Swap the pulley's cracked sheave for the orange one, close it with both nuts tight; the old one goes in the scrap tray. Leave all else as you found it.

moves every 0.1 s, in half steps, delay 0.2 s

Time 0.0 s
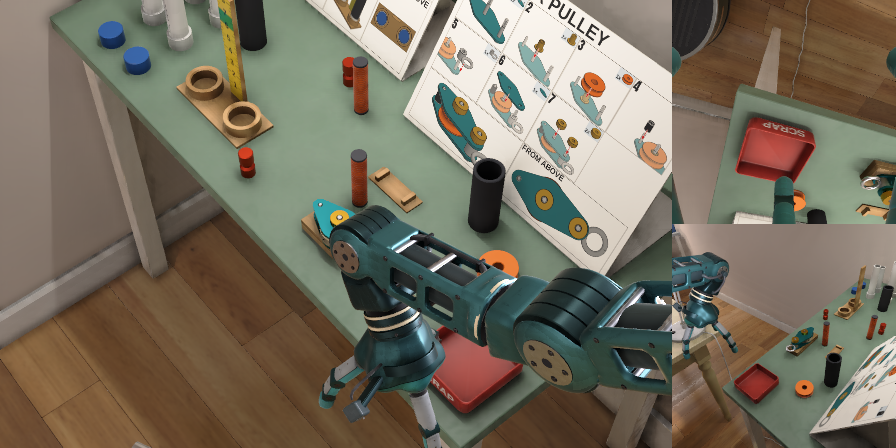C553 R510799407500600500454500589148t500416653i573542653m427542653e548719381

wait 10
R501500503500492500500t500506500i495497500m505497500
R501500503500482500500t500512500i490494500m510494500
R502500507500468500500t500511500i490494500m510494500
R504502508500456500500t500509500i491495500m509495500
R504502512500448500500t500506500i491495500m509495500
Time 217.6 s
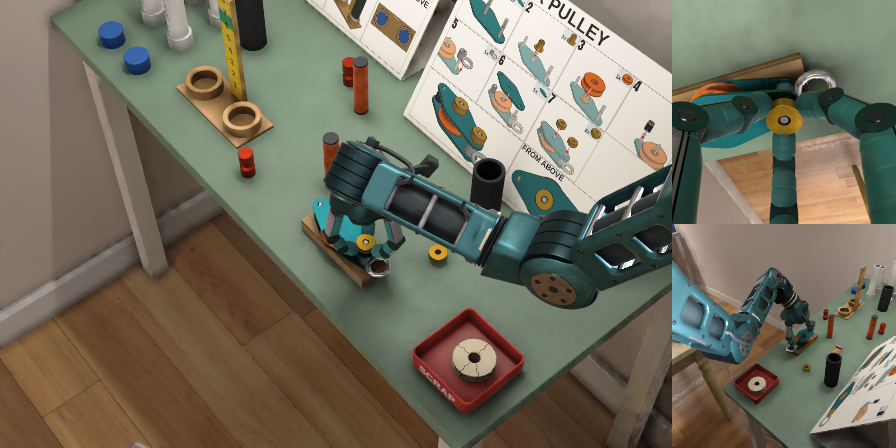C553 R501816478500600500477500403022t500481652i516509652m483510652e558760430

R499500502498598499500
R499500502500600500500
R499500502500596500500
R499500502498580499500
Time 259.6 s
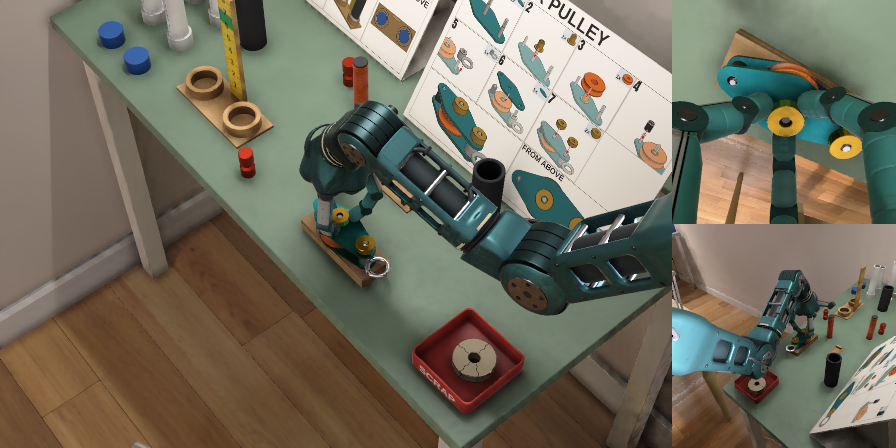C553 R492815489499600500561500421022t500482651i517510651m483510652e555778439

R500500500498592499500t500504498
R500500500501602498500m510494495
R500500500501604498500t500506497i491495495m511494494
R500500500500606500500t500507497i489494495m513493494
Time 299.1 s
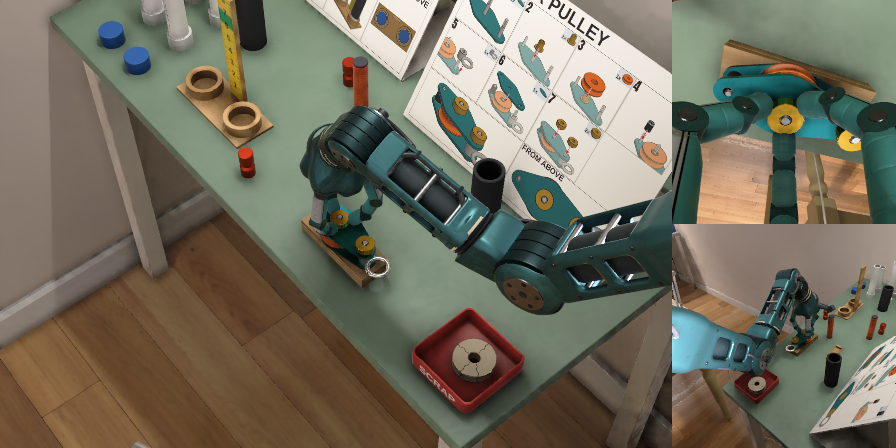C553 R492816489499600499537499407022t500482651i517510651m483510652e552777439

R500500500501604498500t500507497i489494494m513493493
R500500500500606500500t500504499i493496497m510495496
R497500500500606500500t500504498i492496496m510494495
R497500500500602500500
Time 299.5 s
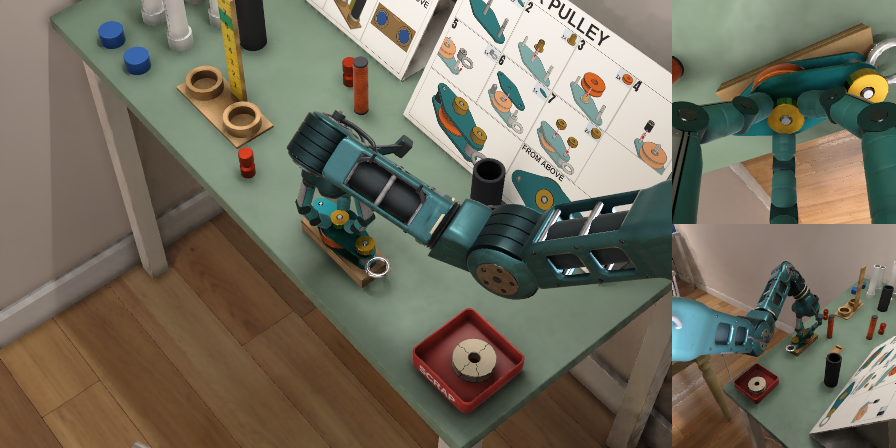C553 R492816489500600500466500406022t500482651i517510651m483510652e543769440

R499500502498584499500t500506497i490495495m510494495
R502498501500562500500t500508497i489494495m511494495
R502498501500534500500t500509496
R502498501500514500500m512494494
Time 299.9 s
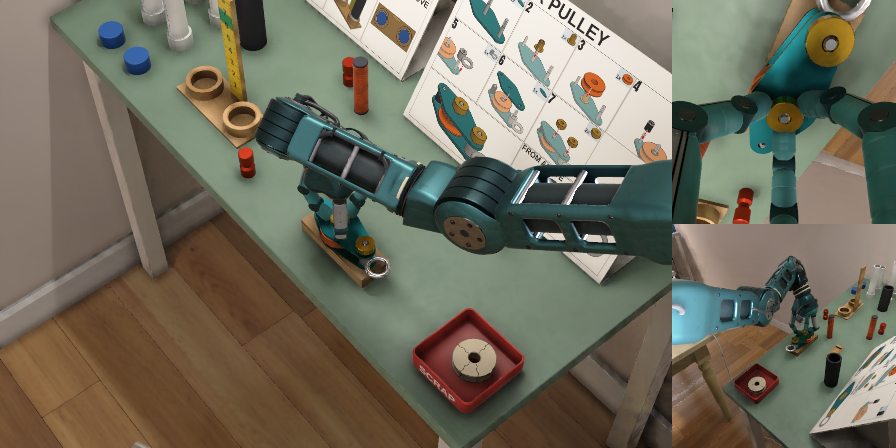C553 R492816489500600500414500450022t500481651i518510651m484509651e534754447

R500500500t500508497i488493494
Rt500507497i488492494m512494494
hold
Rt500506498i491494496m509495496
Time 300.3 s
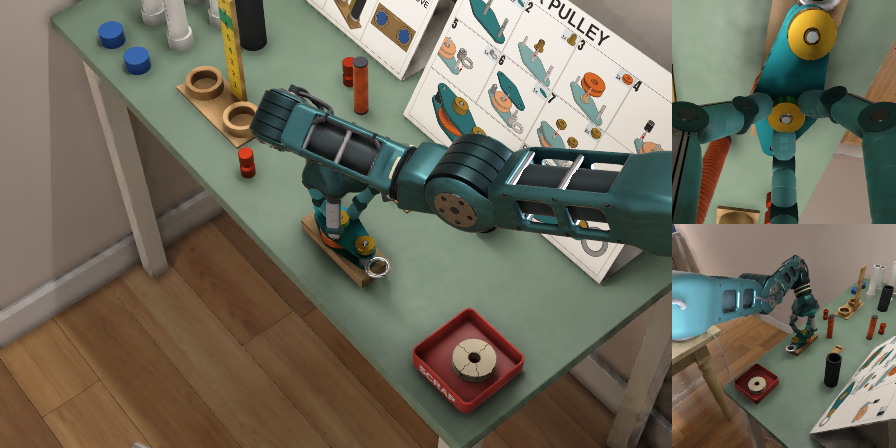C553 R492816490500600500407500464022t500482651i518510652m484509652e532749449

R500500500500498500500t500502499i497498499m503498499
R500500500500494500500t500499500i501500500m499500500
R500500500500478500500t500499500m499501500
R500500500500460500500i498499499m502499499
R500500500500434500500t500505499i493496497m507496497
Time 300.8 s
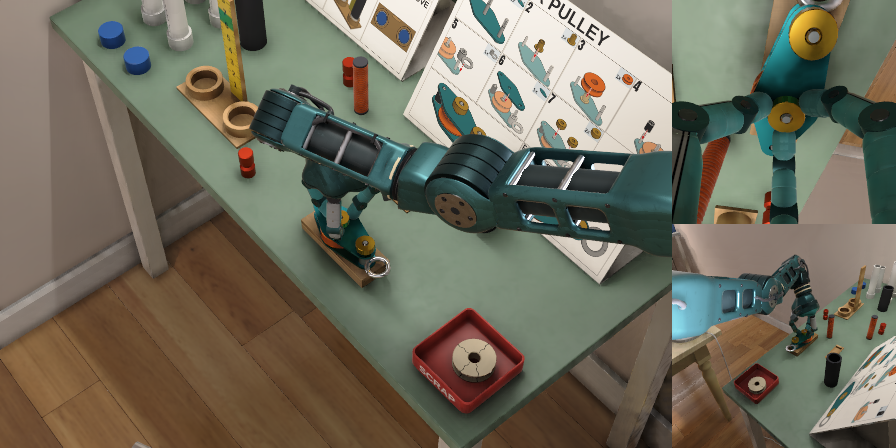C553 R492816490500600500408500461024t500481651i519511652m483510652e532750449

R500500500500418500500t500507498i490494496m510494496
R501500498500424500500t500507497i490494496
R503500500500442500500
R503500500500470500500t500508496i488493494m509495495
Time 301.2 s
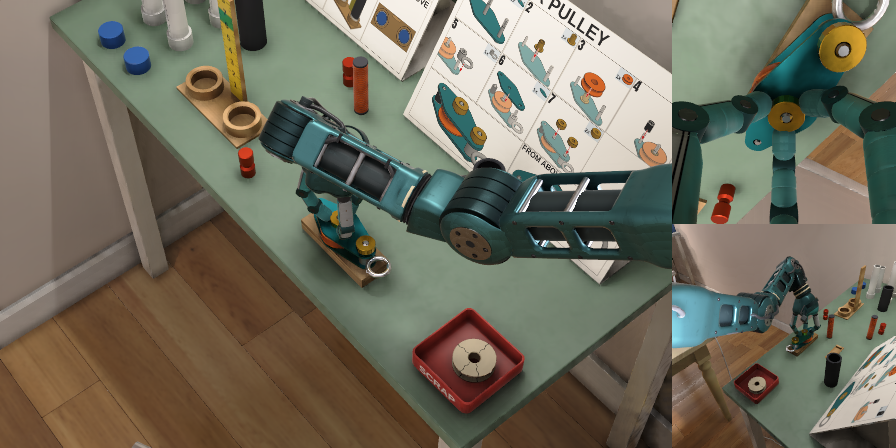C553 R492816490500600500432500427022t500481652i519511652m485509651e537761444

R503500500500494500500i486492493m511494494
R503500500501524498500t500507497i485491493m512493494
R502500501501546498500
R500500500500556500500
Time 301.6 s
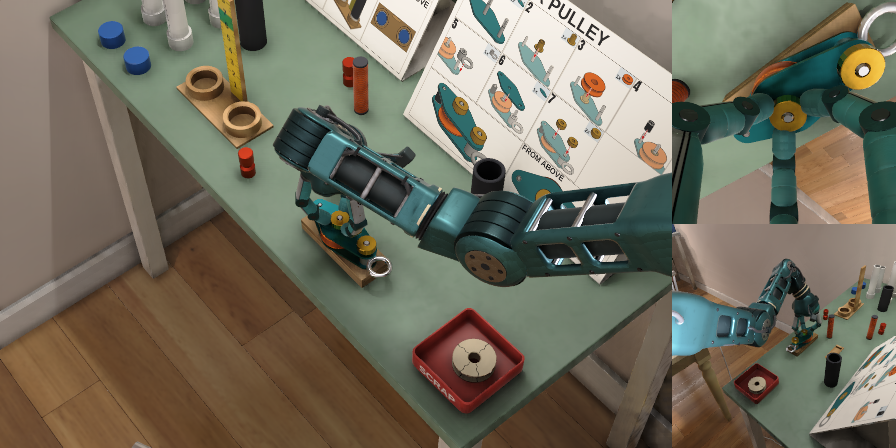C553 R492816489500600500452500412022t500483651i519511652m485509652e541766442

R501500498500554500500t500505498i488493495m510495495
R501500498500536500500t500507497i486492493m511495494
Ri485491493
Rt500509496i486492493m511494494
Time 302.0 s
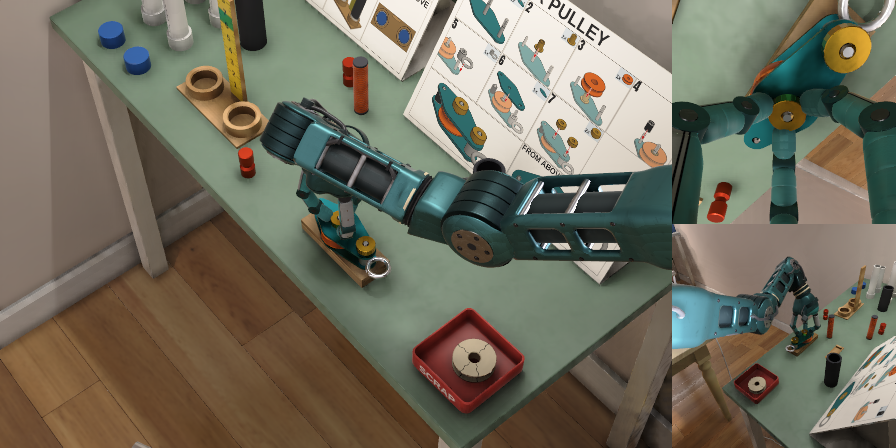C553 R492816490500600500425500434021t500482651i519511652m486508651e536759445

Rm511494494
Rt500507497i490494495m509496496
R500500500500498500500t500502499i497498499m503498499
R500500500500494500500t500499500i501500500m499500500
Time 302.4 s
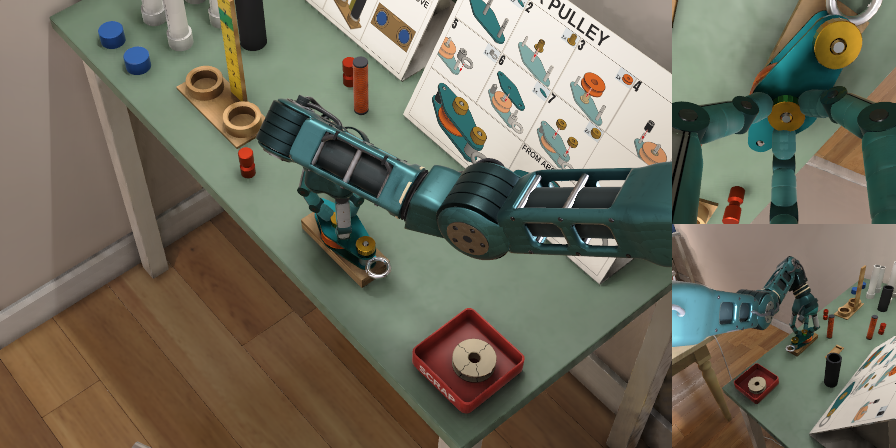C553 R492816489500600500421500438021t500482651i518511652m485509651e535757445

R500500500500476500500t500499500i501501500
R500500500500452500500t500498500i501501500m499501500
R500500500500420500500t500498500i502501500m498501500
R500500500500398500500t500500501i498499499m501500500
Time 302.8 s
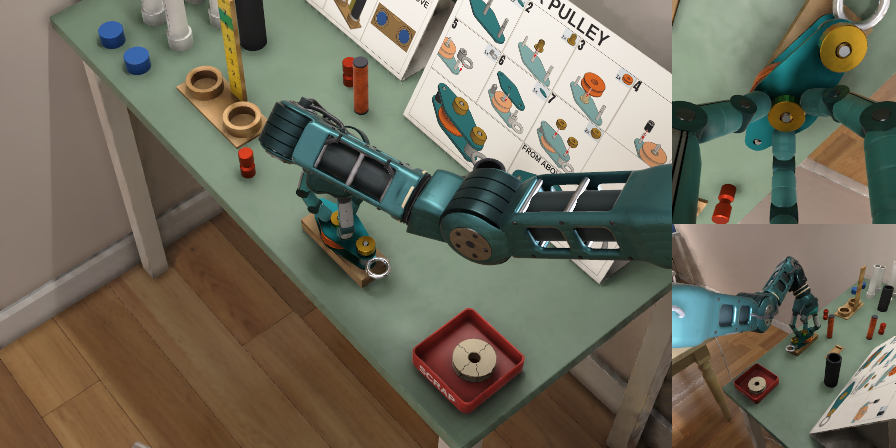C553 R492816489500600500429500430025t500480652i520512652m484509652e536759445

R500500500500386500500t500504499i493496498m506496498
R502498501502388501500t500509497i488493495m511493495
R503498502502408501500t500510495i486492493m513492493
R503500502502434501500t500508496
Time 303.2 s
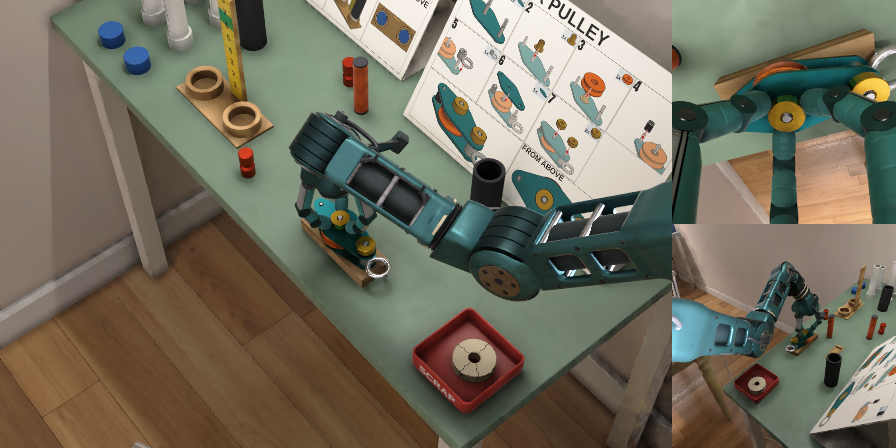C553 R492816489500600500493500400024t500481652i519511652m484509652e545771440

R500500503500464500500t500507497i488493494
R502500501500492500500
R500500503500522500500
R502500501499544502500
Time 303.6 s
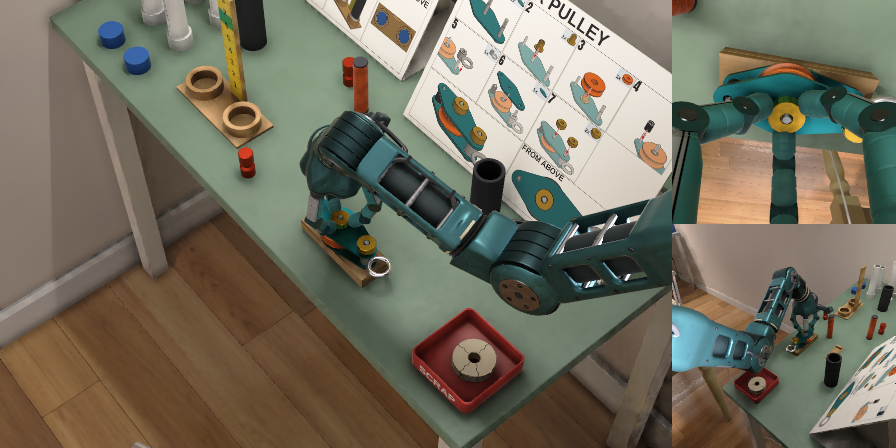C553 R492816489500600500533500405021t500482651i518510651m484509652e551776438

R502500501500556500500
R502500501500554500500t500505498i490495496m511494495
R502500501500536500500t500506497i489494495m512493494
Rt500507497m513492493
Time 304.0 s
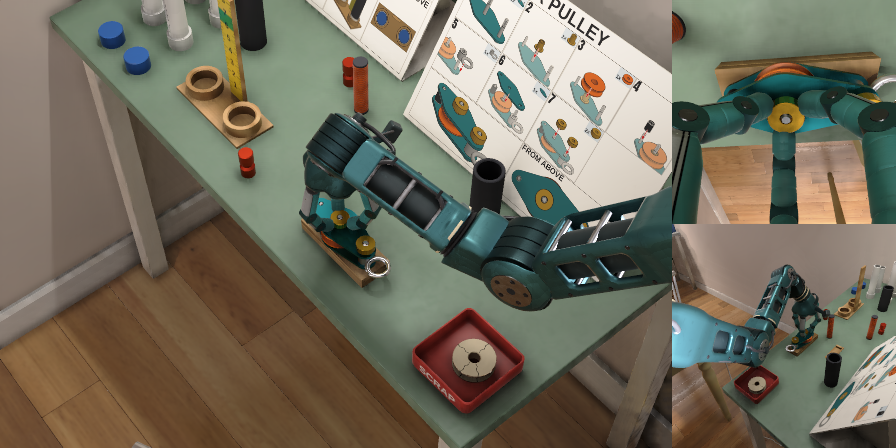C553 R492816489499600500503500400021t500482651i518510651m484509652e549774439

hold
Ri488494495
Rt500510495i484492491m518490489
Rt500521488i471484480m530482477
Rt500531479i461478466m540477462
Ri461478466
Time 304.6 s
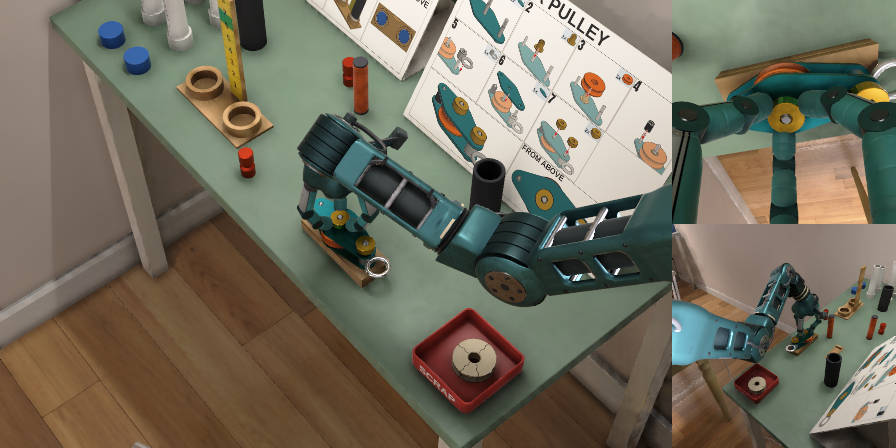C553 R492816489499600500493500400021t500482651i518510651m484509652e547773439

R500500500498504499500i460478466m540477463
R501500498498516499500t500528481i460478465
R501498498500530500500i460478465
R501500498502538501500i460478465
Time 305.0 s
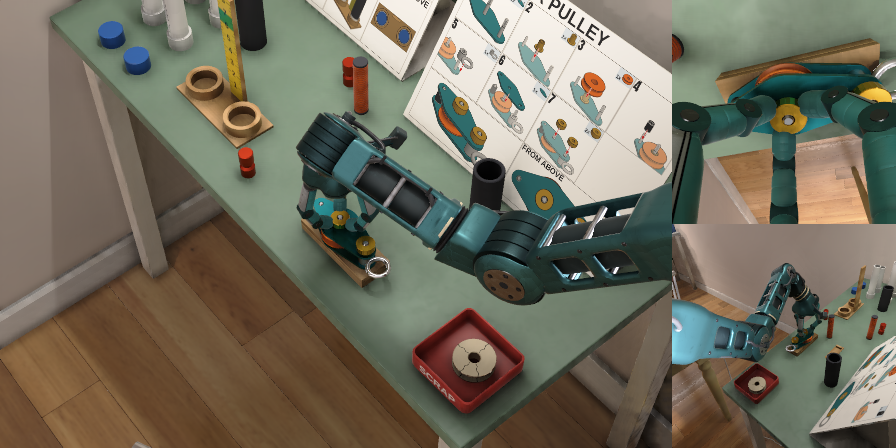C553 R492816490500600500491500400019t500485650i518510651m485509651e546772439

R501500498500542500500i459478465
R501500498500542500500t500527482i460478466
R501500498500540500500i460479466m540478463
R501500498500540500500i459479466m540478463
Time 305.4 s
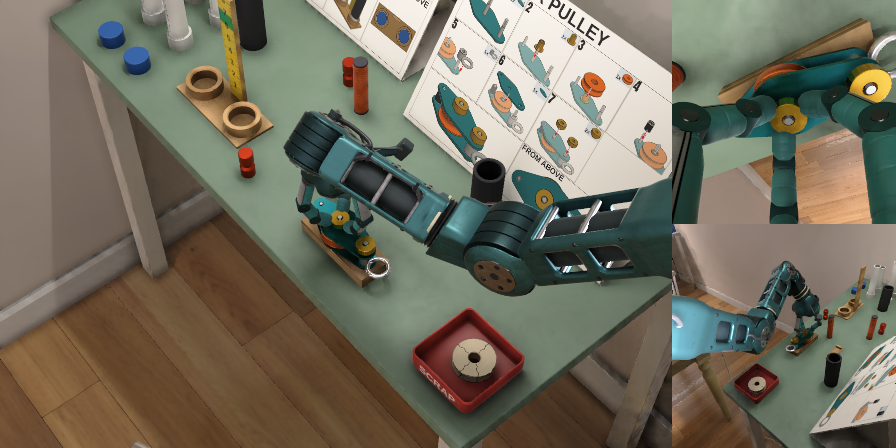C553 R492816490499600500465500406019t500485650i518510651m485509651e543769440

R501500498501540498500i459479466m540478463
R500500497501542498500i459479466m540478463
R498500499500540500500i459479465m540478463
R498500499500526500500i459479465m540478463
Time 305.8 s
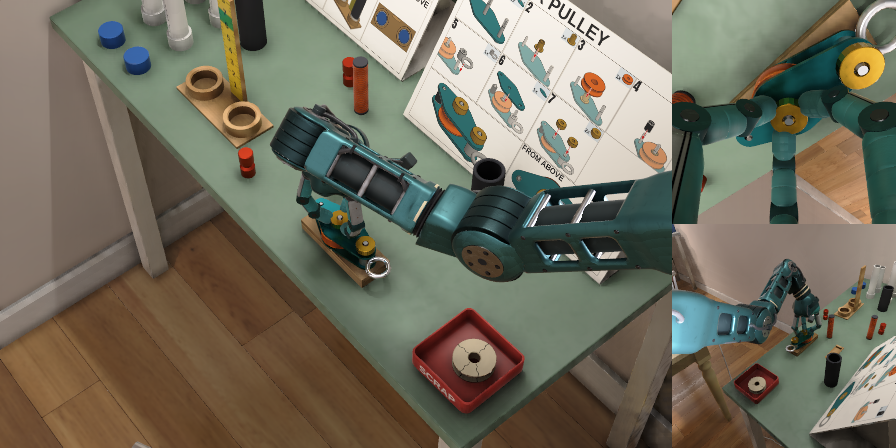C553 R492816490500600500442500419019t500485649i518510651m485509651e540764442

Ri459479465m540478463
R501500498500504500500i458479465m538480465
Ri458479465m537480465
Ri458479465m537480466
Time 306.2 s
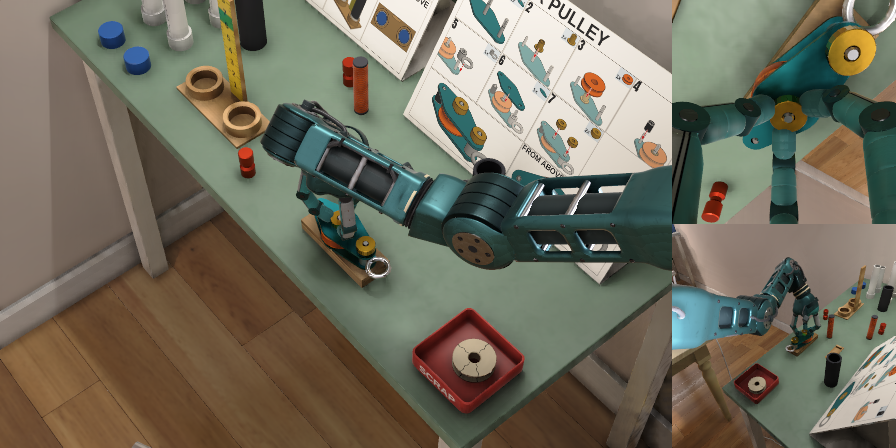C553 R492816490500600500431500428019t500484650i519511651m487508650e537760444

Rt500522487i466483476m530484476
Rt500508496i487493494m512494494
Rt500499500i500500501m500500501
Rt500499500i501500500m499501500
Rt500499500i501501500
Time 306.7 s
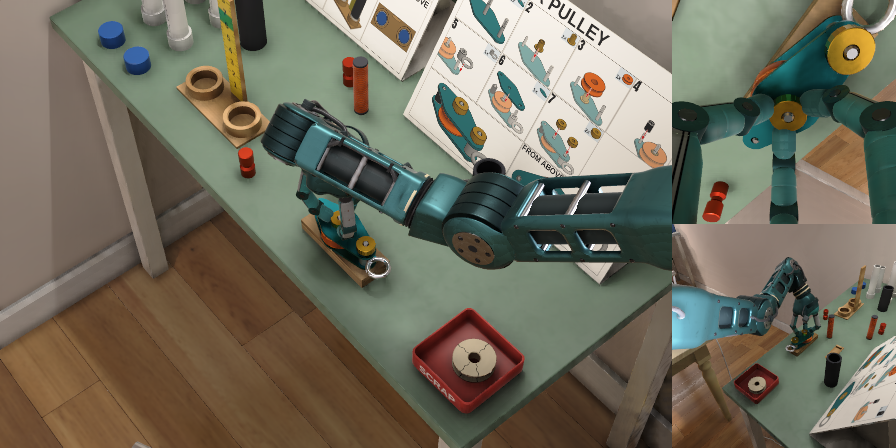C553 R492816490500600500430500428020t500483650i519511652m486508651e537760444

Rt500499499i501501499m499501499
Rt500498499i502501499m499501499
hold
R500498500t500499500i501500500
R500492500i499499500
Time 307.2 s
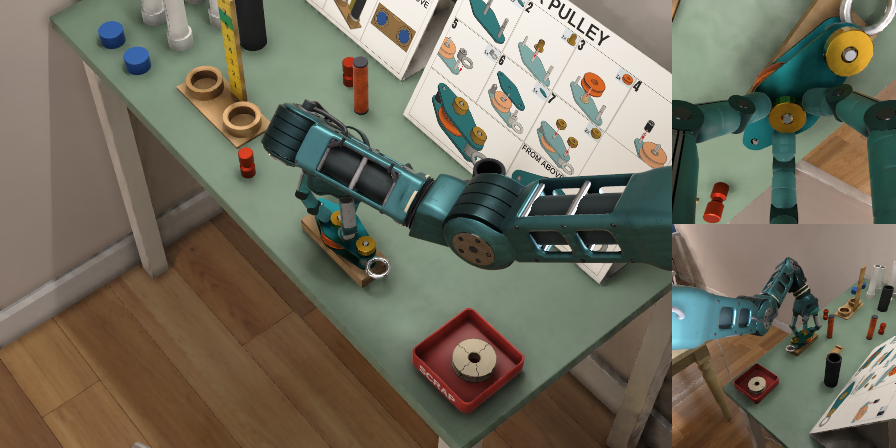C553 R492816490500600500430500429026t500480650i521512651m483510651e537761444

R500482500t500501500
R500468500
R500454500t500500501m499501500
R498448506500496500500t500497502i501501501m496502501
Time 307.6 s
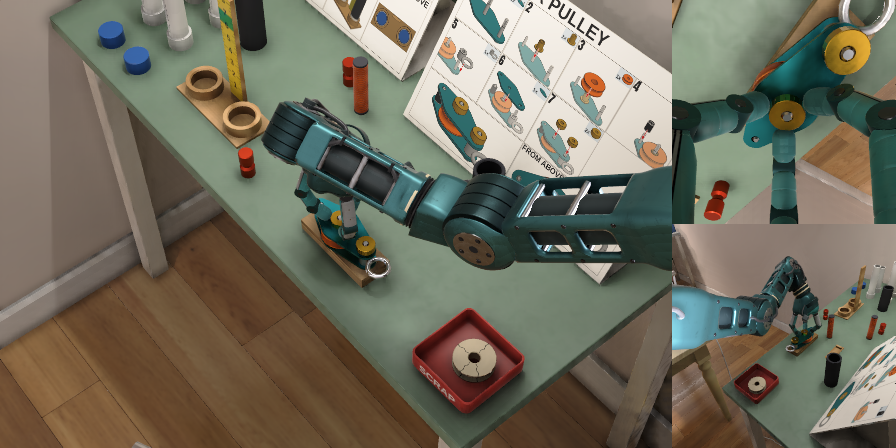C553 R492815490500600500430500429027t500479650i521512651m483510651e537761444

R497448513498490499500t500493502i504502501m493504502
R499460524498480499500t500493501
R498474536500470500500t500494501i503502501m495503501
R496484545500464500500
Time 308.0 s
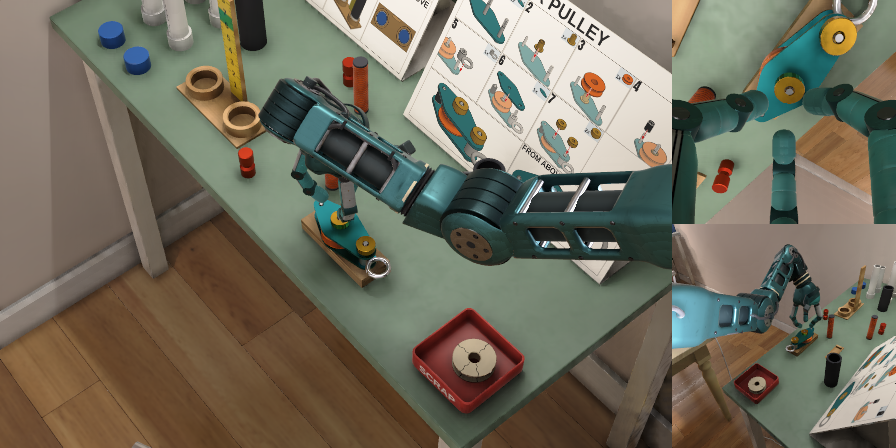C553 R492805491500600500432500427032t500477651i522513652m480512651e536759445

R496488548500462500500
R495490549500462500500
R495490549502462501500
R495488549502462501500
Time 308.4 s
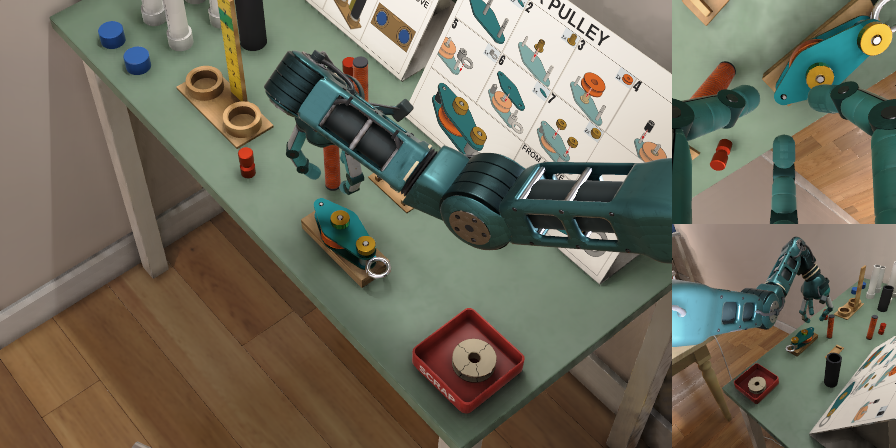C553 R491801499500600500451500413041t500471652i525514653m475514652e537756449

R496490548502460501500
R495490546502462501500
R495490542502466501500
R497492533500474500500
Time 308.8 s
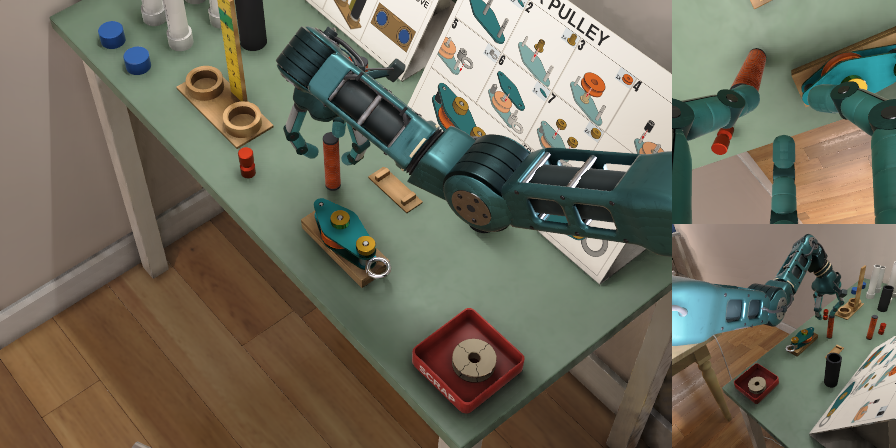C553 R490799509500600500478500403041t500471652i525514653m475515652e538754453

R499496522500482500500
R499498512
hold
hold
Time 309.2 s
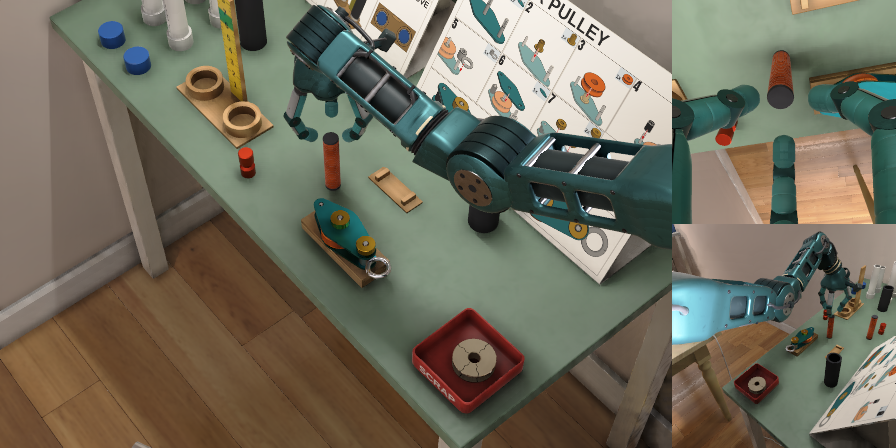C553 R489797516501600500497500400041t500471652i525514653m475515652e539751457

hold
hold
R498506499t500502500i499499500m501499500
R500514500499500502500t500503499i495497498m504497498
R500524500t500501500i499499500m501499500
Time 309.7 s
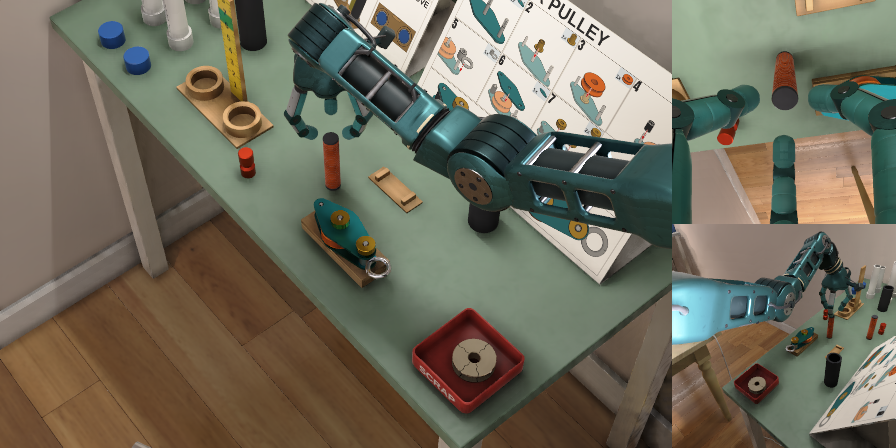C553 R489797517500600500498500400041t500471652i525514653m475515652e539751457

R502532501500498500500t500504499i495497498m505497499
R500536500t500500501i502501501m499501501
R500536500
R498532499
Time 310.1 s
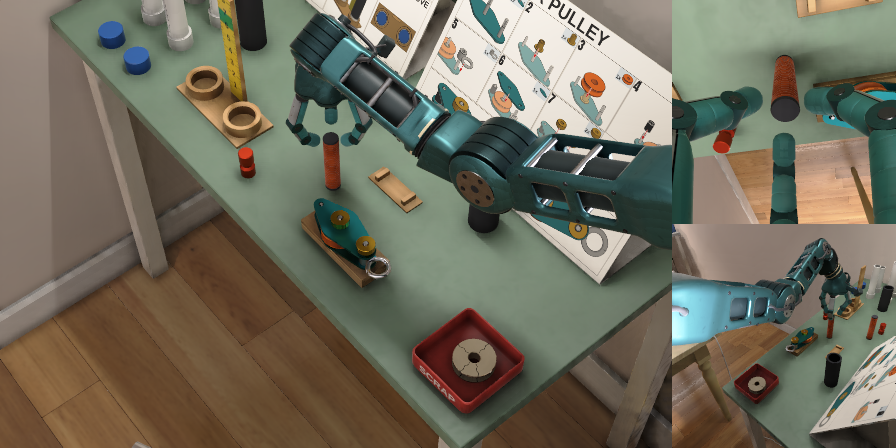C553 R489802517500600500499500400034t500474652i521512651m478513652e539752457

R500528500t500499500
R500520500
R500514500
hold
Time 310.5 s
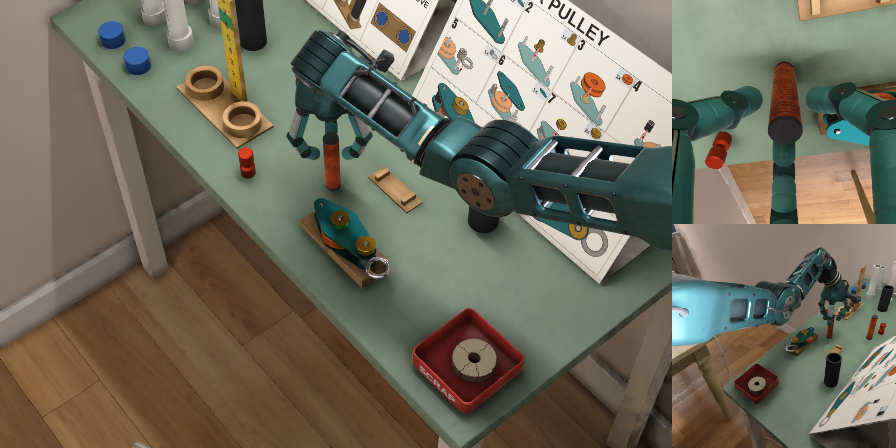C553 R489809517500600500499500400038t500473653i524514653m476514652e540752457

hold
hold
Rt500505500i495497500m504497500
Rm509495500
Rt500505500m504498500
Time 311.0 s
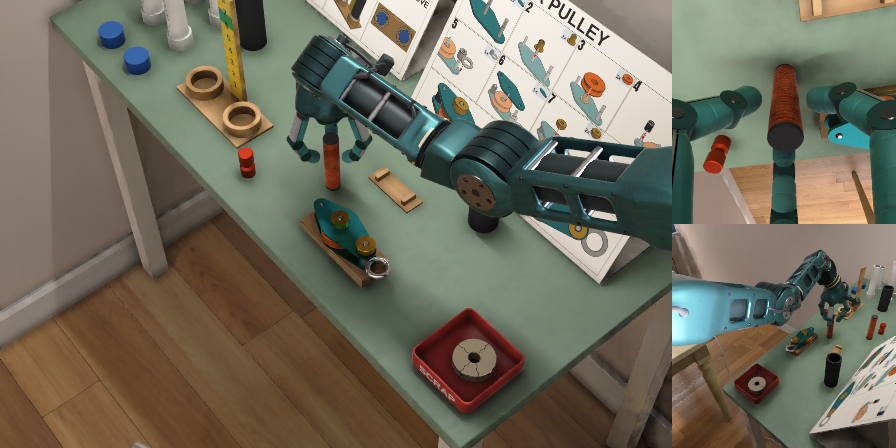C553 R489810517500600500499500400038t500473653i524514653m476514652e540753457

Rt500505500i495497500m504497500
Rt500505500i495497500m503498500
Rt500503499i496497498m505497498
Rt500502500i498499500m502499500
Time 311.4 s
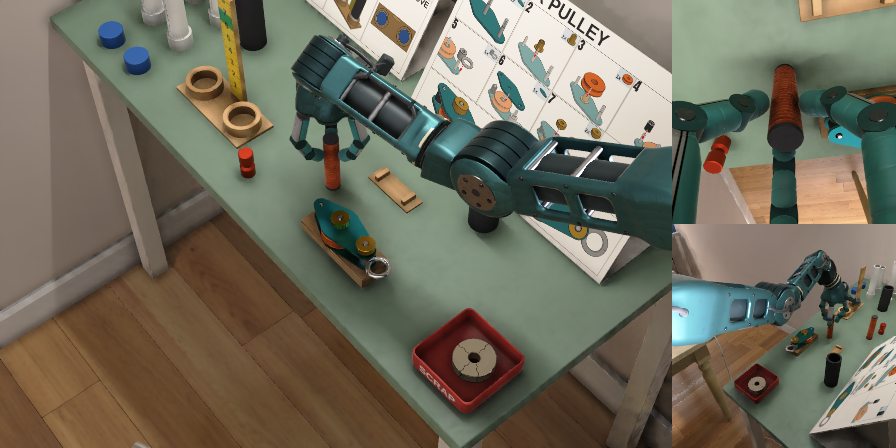C553 R489810517500600500499500400024t500480653i518510653m483510652e540753457

Rt500505498i494496497m505497497
Rt500510496i488493494m511494494
Rt500513494i483490491m516490491
Rt500512494i484491491m515491492
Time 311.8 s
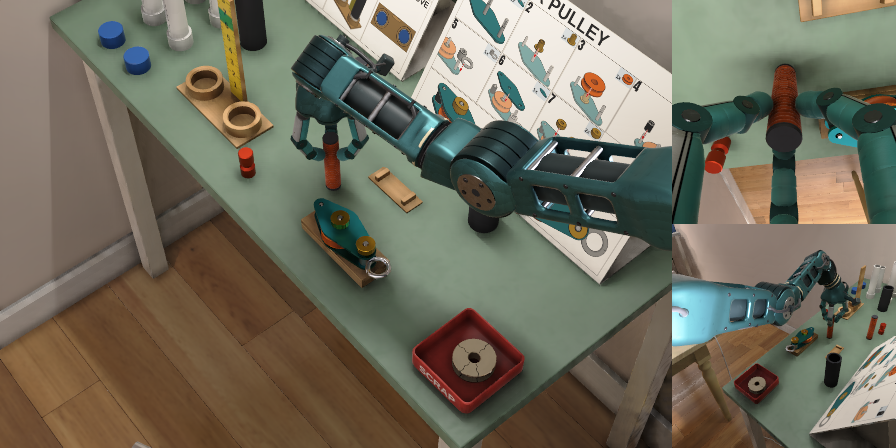C553 R489810517500600500499500400020t500482652i516509653m484509652e540753457

hold
hold
R500498500
R500496500
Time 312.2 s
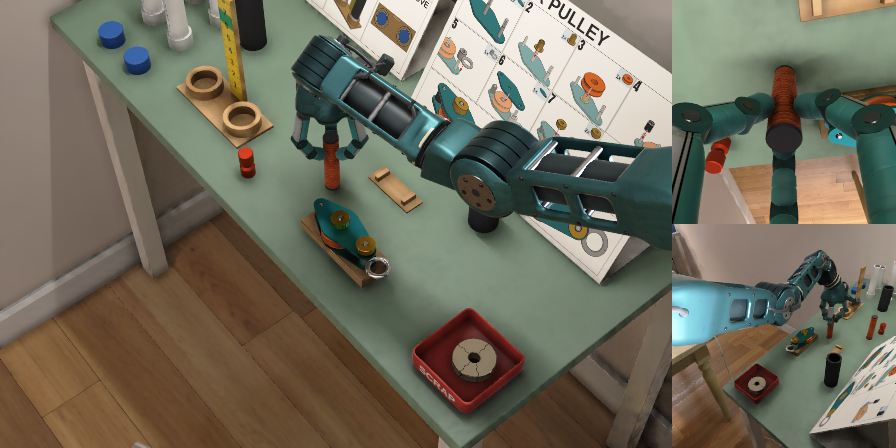C553 R489810517500600500499500400018t500483652i515509652m485509652e540753457

R503492500
R505490496
R512492491
R515494487
R521498483
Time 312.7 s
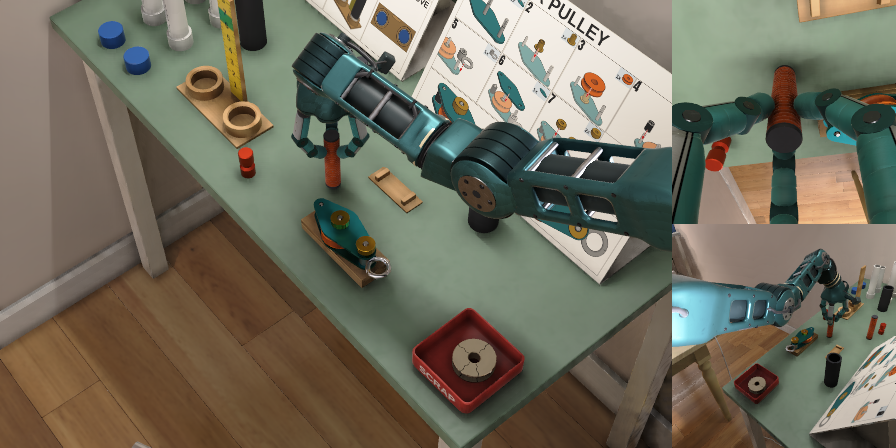C553 R490809516500600500499500400018t500483652i515509652m485509652e540753457

R522500481
R523500480
R523500480
R522500481
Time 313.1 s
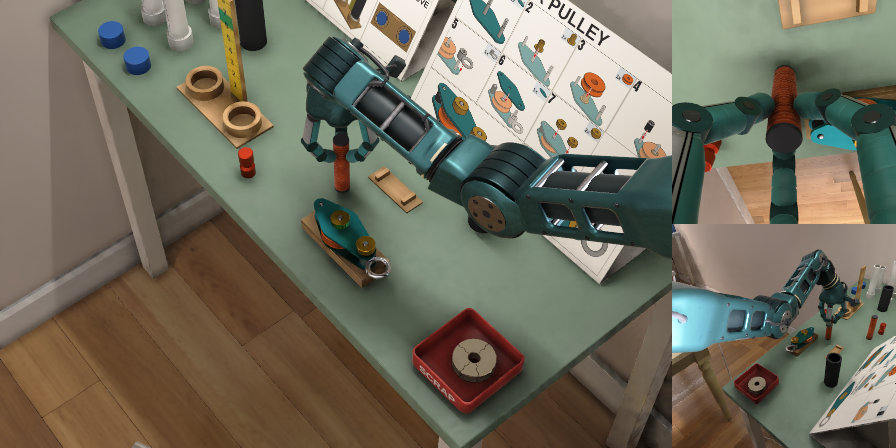C553 R493808513500600500499500400018t500483652i515509652m485509652e544760454

R521500483
R514500488
R509500492
hold
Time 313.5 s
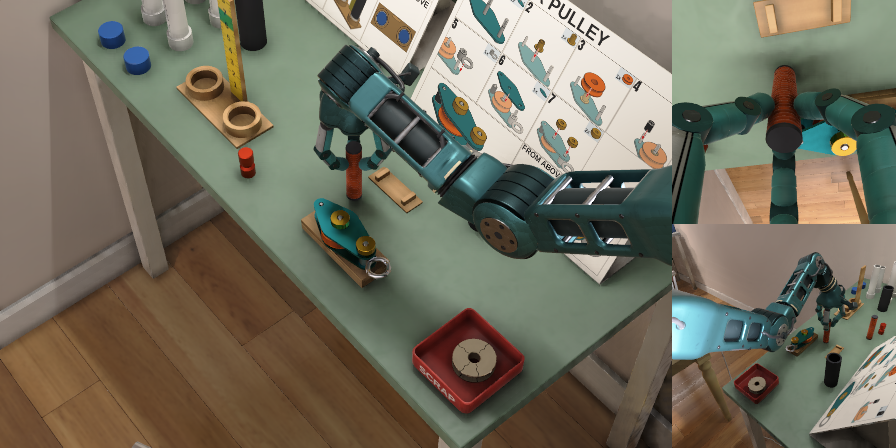C553 R498808510500600500499500400018t500483652i515509652m485509652e547766451

hold
R500500500
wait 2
R500502500
R500504500
R500506500
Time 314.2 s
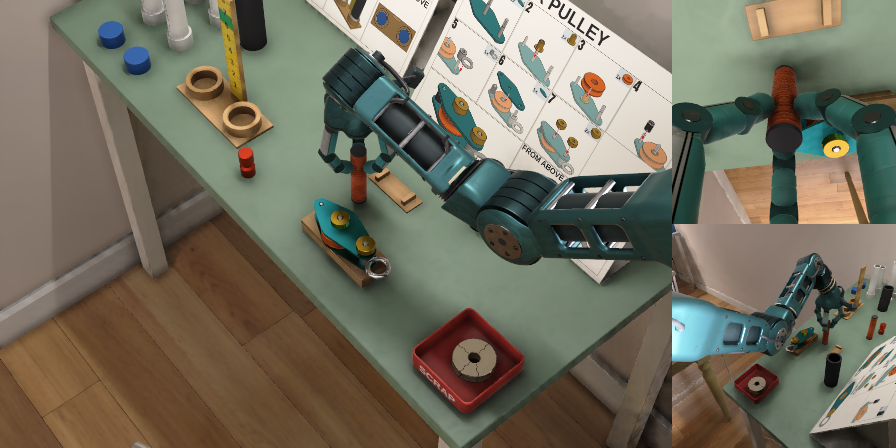C553 R499808508500600500499500400018t500483652i515509652m485509652e548767450

R500508500
R500508500
R500506500
hold
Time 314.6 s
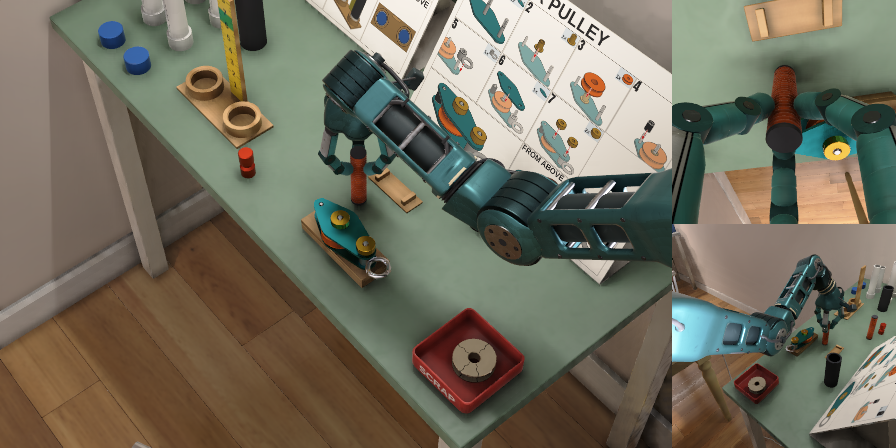C553 R499809508500600500499500400018t500483652i515509652m485509652e548767450

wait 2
Rt500506497i492495496m508496496
Rt500501500i499500500m501500500
Rt500499500i501500500m499500500
Rt500498500i501501500m499501500
Rt500498499i502501499m498501499
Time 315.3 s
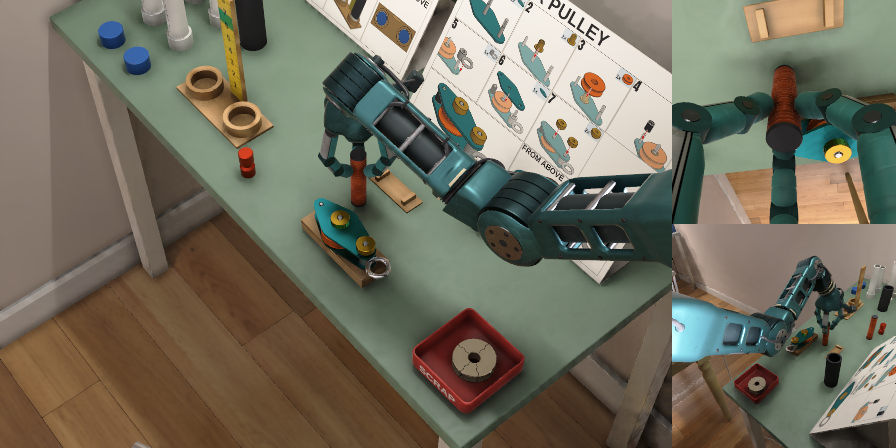C553 R499810508500600500499500400020t500482652i516509653m484509652e548768450

Rt500498500m498501500
Rt500492500i508504500m493504500
Rt500492501m493504501
Rt500493500
Rt500497500i503502500m497502500
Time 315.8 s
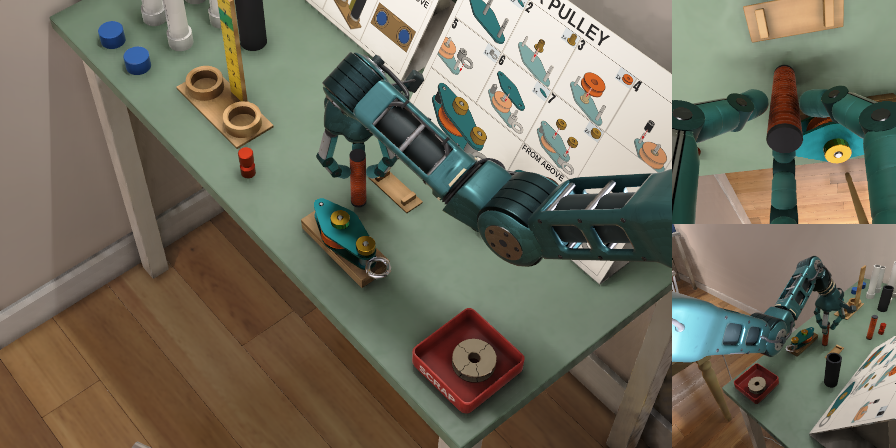C553 R499810508500600500499500400032t500476652i521512652m479512652e548768450

Rm498501500
hold
R500496500
R500488500
R500474500
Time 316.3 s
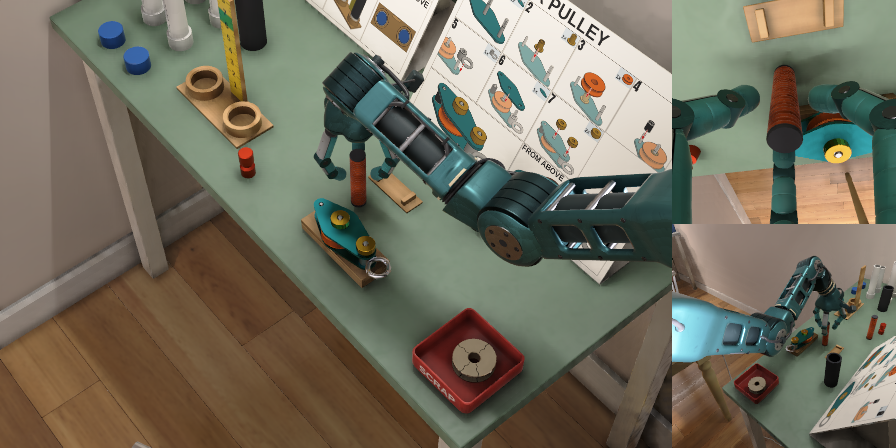C553 R499810508500600500499500400042t500471652i525515652m475515652e548768450

R500460500
R501448498
R501442498
R508436493t500494500i505503500m495503500
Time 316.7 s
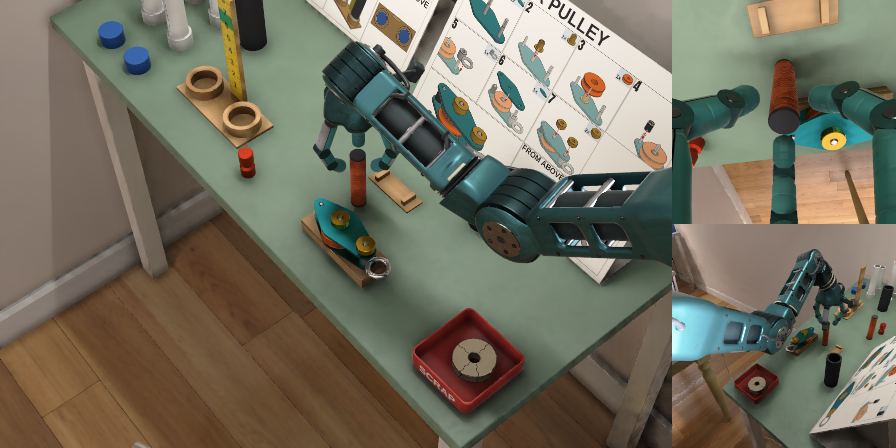C553 R499804508500600500499500400042t500471652i525515652m475515652e548767450

R515430487t500491500i508505500m492505500
R523426477t500492500
R528424471
R526434472
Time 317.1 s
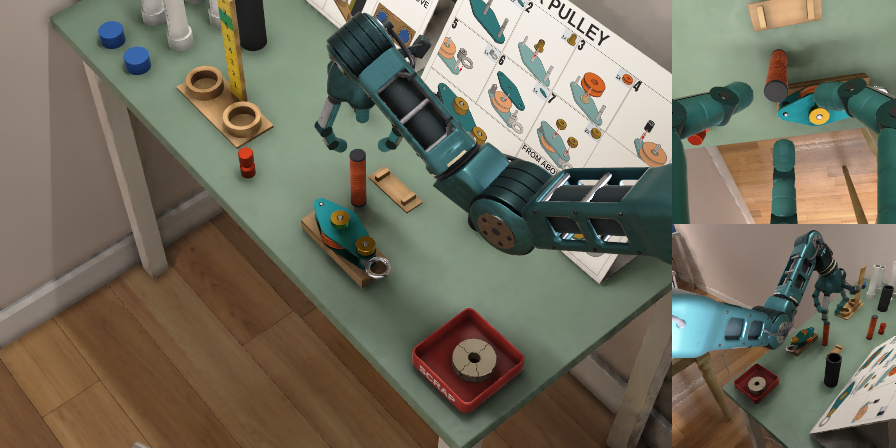C553 R501790507500600500499500400054t500464652i530518652m470518652e546764452

R519452482
R510474490
R504490495
R501498498
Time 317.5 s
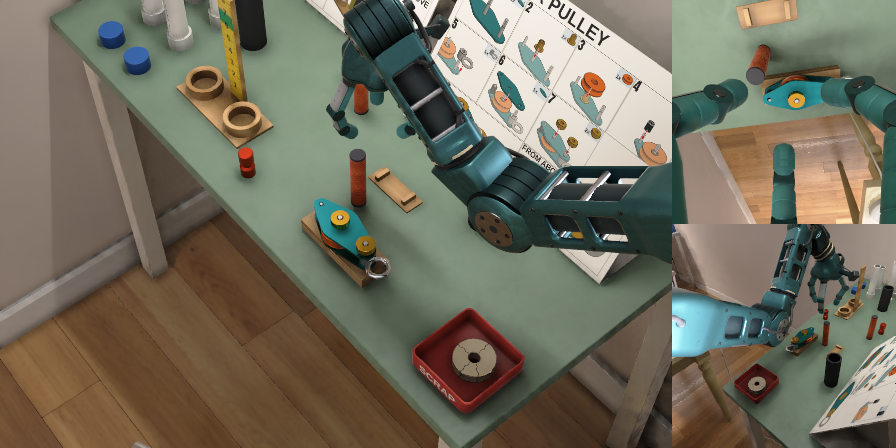C553 R506778502500600500499500400060t500462652i533519652m467519652e545763452

hold
hold
hold
hold
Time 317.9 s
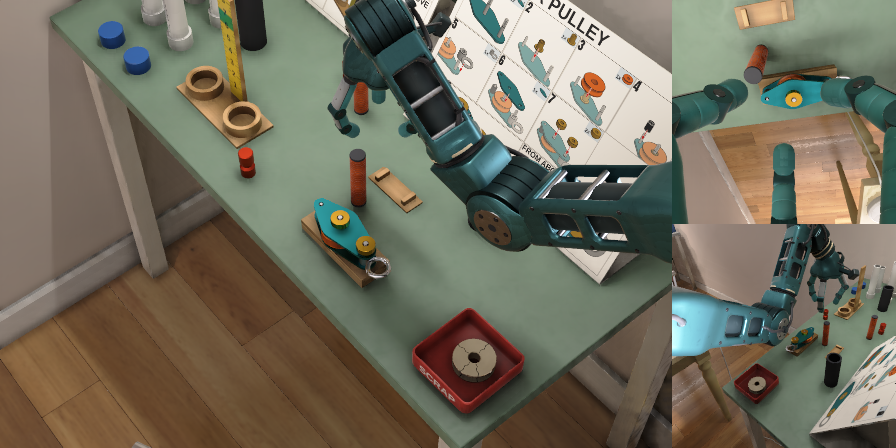C553 R506778501500600500499500400060t500462652i533519652m467519652e545763452

hold
hold
hold
hold
